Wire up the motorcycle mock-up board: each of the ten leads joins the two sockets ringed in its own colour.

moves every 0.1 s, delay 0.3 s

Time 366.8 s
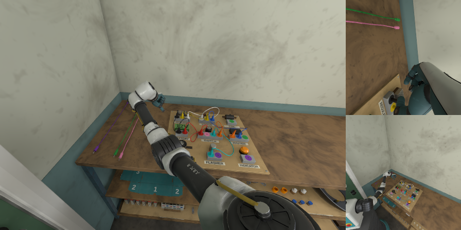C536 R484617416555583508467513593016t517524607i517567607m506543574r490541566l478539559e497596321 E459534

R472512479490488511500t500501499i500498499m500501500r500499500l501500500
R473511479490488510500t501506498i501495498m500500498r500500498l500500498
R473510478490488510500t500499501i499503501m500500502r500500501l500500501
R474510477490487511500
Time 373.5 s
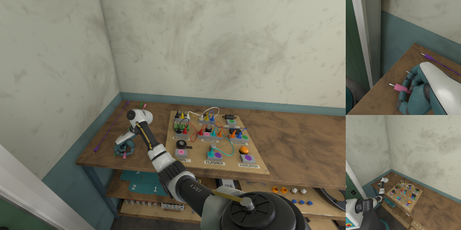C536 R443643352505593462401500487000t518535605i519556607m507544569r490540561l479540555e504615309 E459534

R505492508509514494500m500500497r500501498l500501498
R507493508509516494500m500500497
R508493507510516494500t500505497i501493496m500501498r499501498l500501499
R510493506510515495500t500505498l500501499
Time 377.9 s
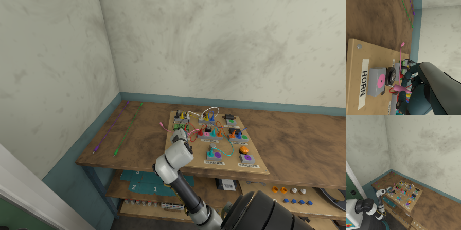C536 R519624357559567545442497581001t518534606i520556608m507545562r490543556l478542551e545638269 E459534

hold
hold
hold
R498498500
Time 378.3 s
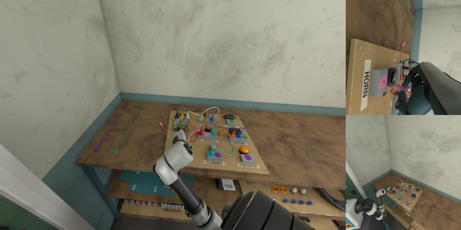C536 R519625357559567545442497581002t519534606i519556608m507545562r490543556l478542551e545638269 E459534

hold
R499499499
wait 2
R500504500501500500500
R501509500
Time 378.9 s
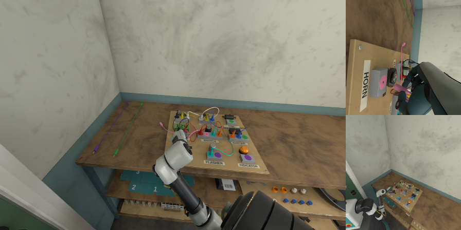C536 R519625357559567545442497581002t519534606i519556608m507545562r490543556l478542551e545638269 E459534

R501509500
R500505499
R498502499
R498501498
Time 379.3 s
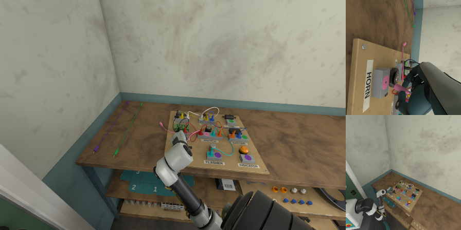C536 R519628357559567545442496581002t519534606i519556608m507545562r490543556l478542551e547638267 E459534

R498501498t501506498i502493496
R498501497t501507497i502491495
R498501497t501509496i501490494
R497501497t501510495i501488492
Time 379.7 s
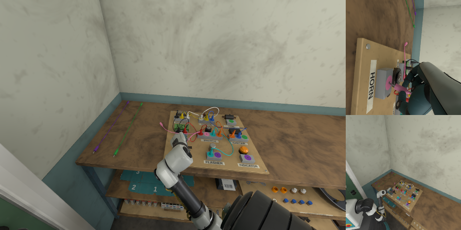C536 R519628357559567546442496581002t518534606i519557608m507545562r490543556l478542551e547638266 E459534

R496500497t501509496i502490494
R494499496t501504498i501494496
R494500496500499500500t501506498i500492495
R493500496t501507497i501491494
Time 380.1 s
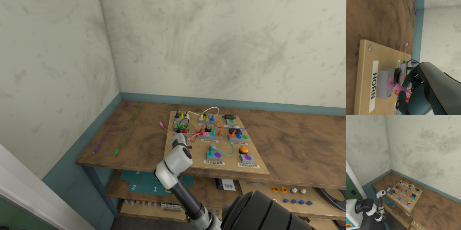C536 R518629357559567545442496581001t519534606i520556608m507545562r490543556l478542551e545639264 E459534

R493500496500500500500t501509496i502490494
R494500497t501510495i502489493
R496500498t502511495i503487492
Rt501514493i503486492
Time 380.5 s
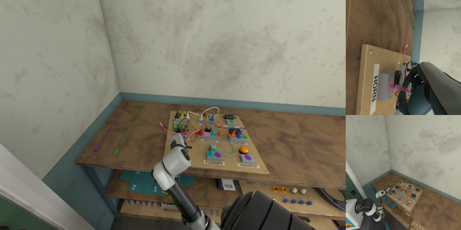C536 R516629355559567546441496581002t519534606i518557608m507545562r490543556l478542551e540640262 E459534

hold
hold
Rt502521487i505479486m500500501r500500501
R499500499t503527481i506474479
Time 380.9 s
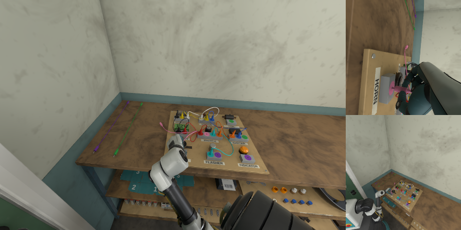C536 R515629355559567546442496581002t518534606i518557608m507545562r490543556l478542551e538640261 E459534

R500503499t504528480i507474478
R500507499i507473477
R500509499t504528479m500500499r500500499
R500510499
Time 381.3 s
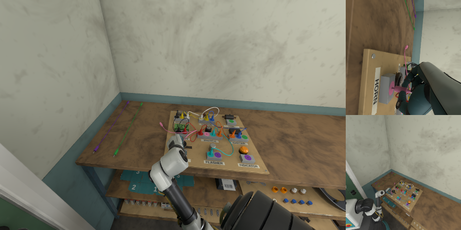C536 R515629355559567546442495581001t518535606i518557609m507545563r490543556l478542551e538640261 E459534

R501511499
R501510500
R500511500
R498512501
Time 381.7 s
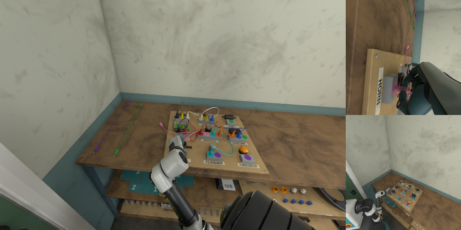C536 R515632355559566546442495581000t517536606i518558609m507545562r490543556l478542551e540640260 E459534

R498512500
R499512499
hold
R499511500
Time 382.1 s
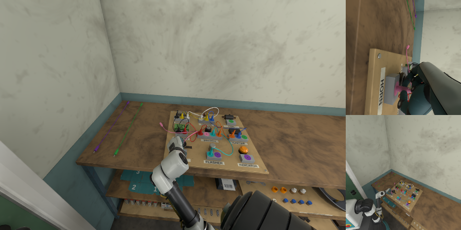C536 R515633356558566547442494581000t515537605i518558609m507545562r490543556l478542551e540640260 E459534

R499511501t507525482
hold
hold
R499506501
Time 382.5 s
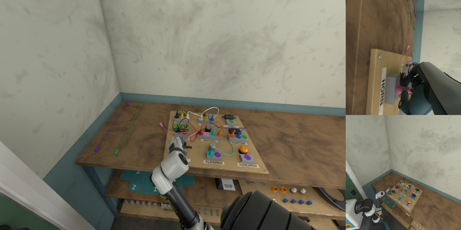C536 R515633356558566547442494581000t514537605i518559609m507545562r490543556l478542551e541640260 E459534

R499501501
R499497501
R499495500
R499498500
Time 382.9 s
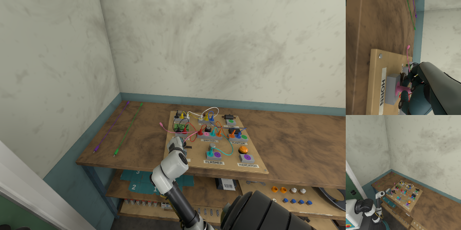C536 R515633355558567546442495581000t514537605i518559609m507545562r490543556l478542551e540640260 E459534

R498501500
R498502500
hold
hold
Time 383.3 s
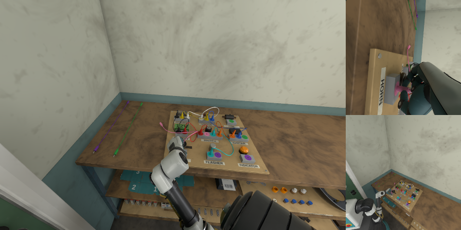C536 R515632355559567546442496581000t515537605i518558609m507545562r490543556l478542551e540640259 E459534

Ri507472477
R499501500t506521486i506476481m500500502r500499501l500500501
R498500500t503505497i502493493m500499506r500499502l501499503
R497498499t501487501i499512498m500498508r500497506l501498507
R494494496t500483501i498517498m500500506r500498506l500498505
R492487494t500482501i497519500m500500506
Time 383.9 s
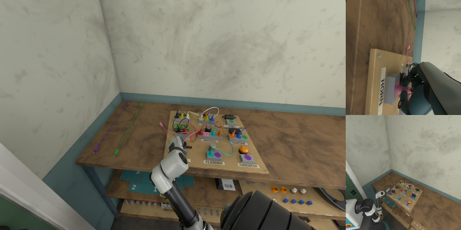C536 R515633355559567546441495581000t515536605i518558609m507544565r490542557l478541552e540640259 E459534

R494479496502503502500t501491500i499508500r500500502l500500502
R497473500503506504500t501498500r500500502
R500472501503507505500r500500502l501500502
R500472501503508505500r500500502
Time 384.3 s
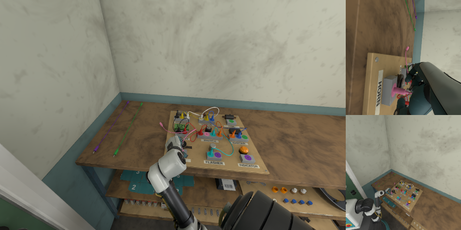C536 R513628354559567546443494582027t516518606i516577607m507543573r490540563l478539557e533640259 E459534

R500471499503508506500r500500502
R500472498502507506500
R500482497501505504500
hold
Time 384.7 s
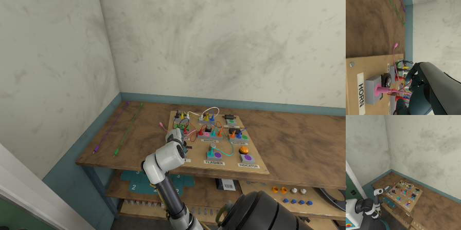C536 R513616354558570542453486587026t517519606i516576607m507543574r490540565l479539559e524639266 E459534

hold
hold
hold
R487493510500504506500t500504500i500495501
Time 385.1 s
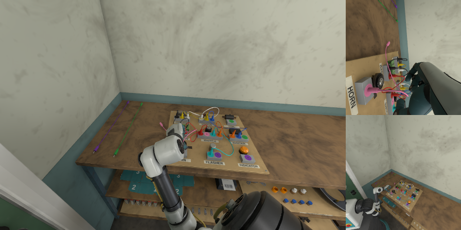C536 R513612353557572540457484589026t517519606i516576607m507543574r490540566l479539559e521639269 E459534

R474487521500508512500i501491501
R468483527500510515500t500504500i500495500
R468483525500510515500i500495500
R469480524500510516500i500498500
R471480521500510515500t500503500
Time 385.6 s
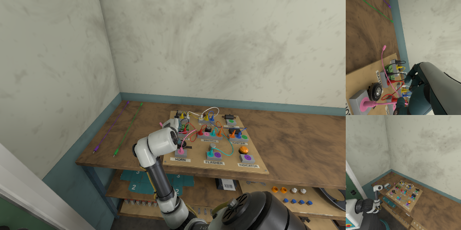C536 R505609361550579535469479593019t517522606i517569608m507543574r490540566l479539559e511635279 E459534

R482486512500506509500t501503500
Rt500501500i500497499
Rt500504498i501493497m500500498r500500498l500500498
Rt500501499i500498499m499500500r499500500l500499500
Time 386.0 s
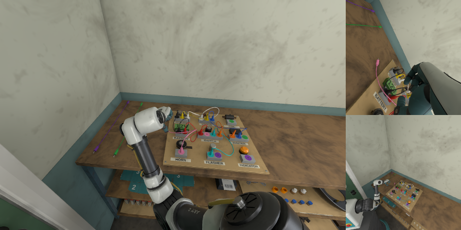C536 R493602369538588529486475596015t517526606i517567608m507543574r490540566l479539559e501627290 E459534

Rt500501501i499503501r500500501l500500501
Ri499504502r500500501
Rm500500501
R500499498
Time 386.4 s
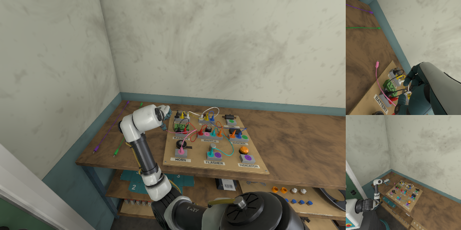C536 R493602369538588529486475596011t517528606i518564607m506543574r490540566l479539559e500627290 E459534

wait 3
B500500495
B500500482
B499500464
B498500450
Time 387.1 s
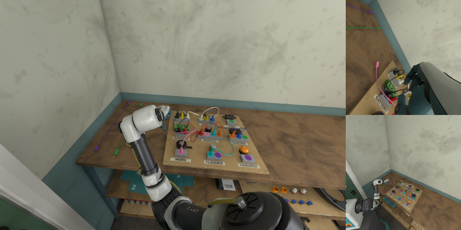C536 R493602369538588529485475596012t517528607i517566608m506543574r490540566l479539560e501627290 E459534

B498499442
B499499442
B499500448
B499500463
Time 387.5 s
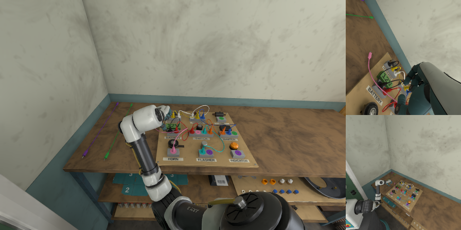C536 R493602369538588529485475596012t517528607i517566608m506543574r490540566l479539560e502627290 E459534

B499500481
hold
hold
hold
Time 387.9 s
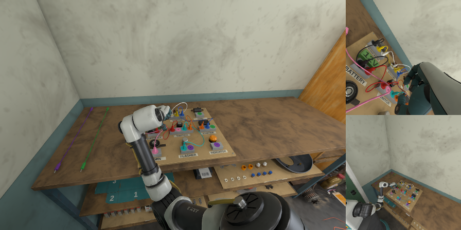C536 R493602369538588529485475596012t517528607i517566608m506543574r490540566l479539560e500627290 E459534

hold
hold
R488501508500505506500
R475504517501509511500
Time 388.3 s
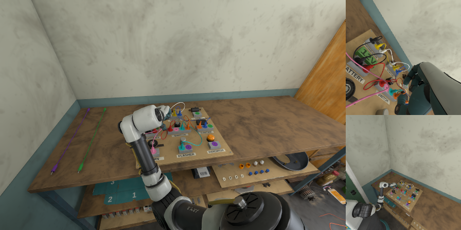C536 R493602369538588529485475596012t517528607i517566608m506543574r490540566l479539560e501627290 E459534

R469505521501511514500
R468506520501511514500
R469505519501512514500
R470505518502512514500
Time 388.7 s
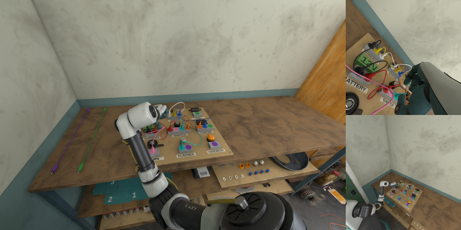C536 R484605375529592526499473596012t517528607i517566608m506543574r490540566l479539560e496623292 E459534

R470506518502511514500
R469508518501511514500
R469508517501512514500
R470510516502512514500
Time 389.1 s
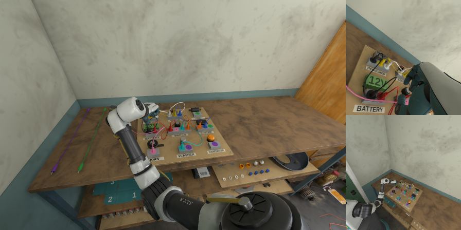C536 R469609385512597523524475594012t517528607i517566608m506543574r490540566l479539560e490618296 E459534

R472513515502512513500
R473517514501512513500
R474522512500512514500
R475526511500512514500
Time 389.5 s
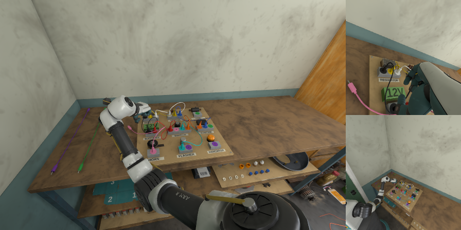C536 R457614391499597524542479588012t517528607i517566608m506543574r490540566l479539560e485611299 E459534

R478529510500513513500
R480531509500513513500
R482531507500512512500
R486527504500511511500
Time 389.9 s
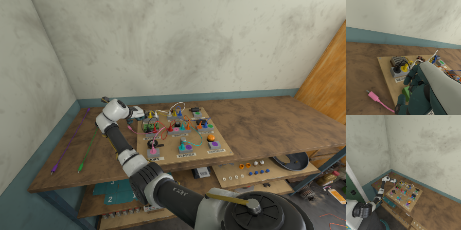C536 R446625397485596525561489579012t517528607i517566608m506543574r490540566l479539560e482606302 E459534

R492515501500507507500
R497504499
hold
hold
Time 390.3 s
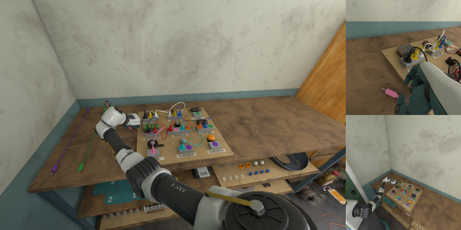C536 R440637400475593527573500568012t517528607i517566608m506543574r490540566l479539560e480602304 E459534

hold
hold
hold
R501497499
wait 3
R492504503500501501500
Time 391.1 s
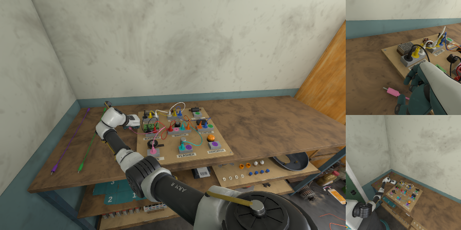C536 R440636400475593527573500568012t517528607i517566608m506543574r490540566l479539560e480602304 E459534

R486511507500503501500
R489515505
R496516500
R500511498
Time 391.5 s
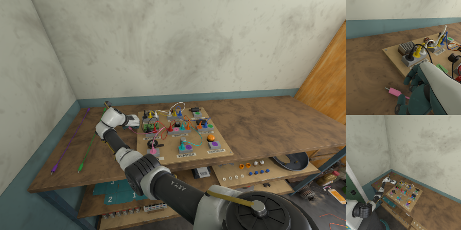C536 R436640402475593528575500567012t517528607i517566608m506543574r490540566l479539560e478597306 E459534

R501505498
R499500497
R497499495
R496498494
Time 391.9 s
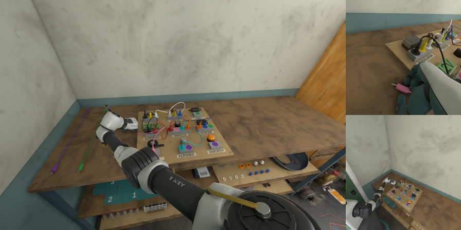C536 R436645402475593528575500566012t517528607i517566608m506543574r490540566l479539560e477595307 E459534

R497499495
R499500497
R500502499
R501502499t500499500
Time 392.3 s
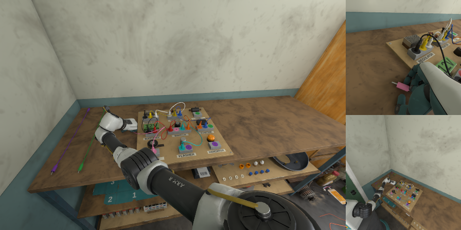C536 R435645401475593528575500566012t517528607i517566608m506543574r490540566l479539560e477595306 E459534

Rt501499500
hold
Rt501499501
Rt500504501i500496501
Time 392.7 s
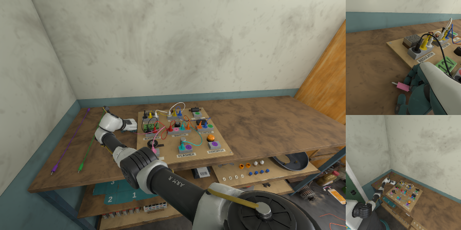C536 R434645401475593528575500567012t517528606i517566607m506543574r490540566l479539560e477594307 E459534

hold
Rt500504500i501495500
Rt500503500i501495500
Ri501495500
Rt499502500i500495500
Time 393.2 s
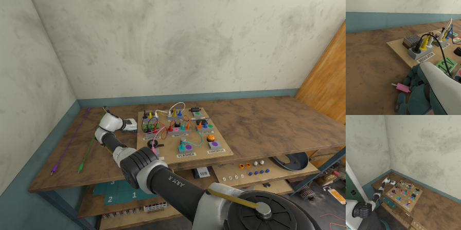C536 R434645401475593528575500567007t518531606i518563608m506543574r490540566l479539560e477594307 E459534

Rt499502500i500495500
Rt500499500i500499500
Rt500504497i501496497m500500498r500500498l500500499
Rt501510495i502491494m500500497r500500497l501500497
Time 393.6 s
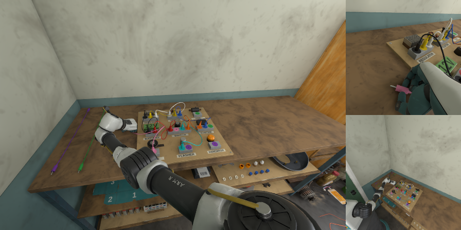C536 R434645401475593528575500567003t518533606i518558608m506543574r490540566l479539560e477594307 E459534

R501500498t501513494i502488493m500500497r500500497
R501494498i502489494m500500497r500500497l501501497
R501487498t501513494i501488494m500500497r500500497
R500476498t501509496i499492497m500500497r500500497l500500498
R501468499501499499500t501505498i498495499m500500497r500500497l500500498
